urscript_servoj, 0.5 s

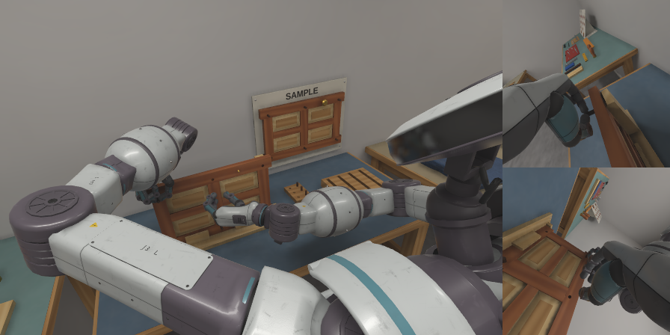R joints 89 19 -81 119 -17 -59 -14, 695 223 1066, 100 1 0, -1 100 0, 20, tips 21 38 153, 34 78 155, 10 79 155. L joints 133 50 -106 91 72 -111 130, 776 419 1063, 1 0 -100, 7 -100 0, 0, tips 24 -44 133, 28 -68 136, 9 -55 82. Torso joints 431. Base. Camera -65 370 1610, 82 -28 -50, -37 -93 -9
servoj([1.5509, 0.3232, -1.4163, 2.0738, -0.3047, -1.0295, -0.2474]) # right
rq_move(213) # right
set_thumb([0.021, 0.038, 0.153]) # right
set_index([0.034, 0.078, 0.155]) # right
set_middle([0.010, 0.079, 0.155]) # right
servoj([2.3236, 0.8708, -1.8459, 1.5915, 1.2541, -1.9330, 2.2653]) # left
rq_move(255) # left
set_thumb([0.024, -0.044, 0.133]) # left
set_index([0.028, -0.068, 0.136]) # left
set_middle([0.009, -0.055, 0.082]) # left
set_torso([0.431])
set_base([0.000, 0.000, 0.0000])

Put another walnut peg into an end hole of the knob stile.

servoj([1.5525, 0.3229, -1.4156, 2.0744, -0.3032, -1.0305, -0.2484]) # right
set_middle([0.009, 0.079, 0.155]) # right
servoj([2.3847, 0.8480, -1.9376, 1.5716, 1.2986, -1.8834, 2.2808]) # left
rq_move(254) # left
set_thumb([0.025, -0.046, 0.132]) # left
set_index([0.028, -0.064, 0.134]) # left
set_base([0.000, 0.000, -0.0002])
